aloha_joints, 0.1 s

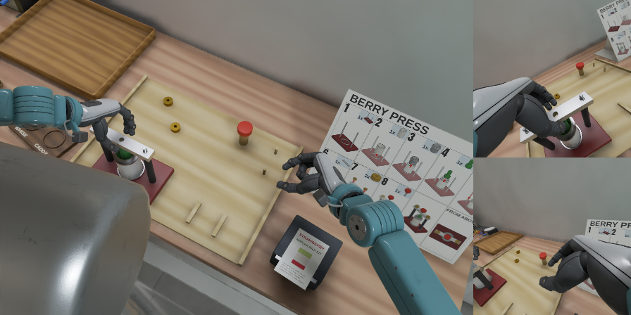R joints 52 54 -68 107 77 -28 48, 468 -101 225, -15 73 -67, 98 19 0, 15, tips 15 25 125, 15 68 126, 7 44 74. L joints 28 74 -52 127 37 -45 70, 397 264 164, 1 -31 -95, -100 -2 0, 37, tips 15 -21 124, 21 -72 125, 4 -73 126. Torso joints 447. Camera 50 -179 960, 47 21 -86, 49 -87 5
[0.481, 1.297, -0.907, 2.209, 0.639, -0.780, 1.222, 0.39, 0.015, -0.021, 0.124, 0.021, -0.072, 0.125, 0.004, -0.073, 0.126, 0.915, 0.934, -1.188, 1.859, 1.339, -0.496, 0.837, 0.16, 0.015, 0.025, 0.125, 0.015, 0.068, 0.126, 0.007, 0.044, 0.074, 0.447]

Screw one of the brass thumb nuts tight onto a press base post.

[0.495, 1.323, -0.897, 2.227, 0.673, -0.784, 1.214, 0.38, 0.015, -0.020, 0.124, 0.021, -0.072, 0.125, 0.004, -0.073, 0.125, 0.915, 0.934, -1.188, 1.860, 1.338, -0.496, 0.838, 0.16, 0.015, 0.026, 0.125, 0.015, 0.068, 0.126, 0.006, 0.044, 0.074, 0.447]
